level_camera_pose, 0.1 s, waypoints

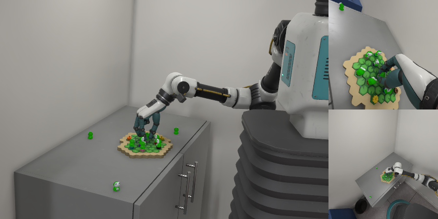R -21 568 1438, -1 100 1, -94 0 -34, 8, tips 15 34 124, 24 55 126, 6 60 125, -11 43 56, -22 42 51. Base. Camera 607, 2 31 95, 100 -7 0
R495642609499600501406500466008t500500500i500500500m500500500r500500500l500500500 B500500500

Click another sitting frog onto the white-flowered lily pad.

R495642610500600500406500465000t500501500i500499500m500499500l501500500
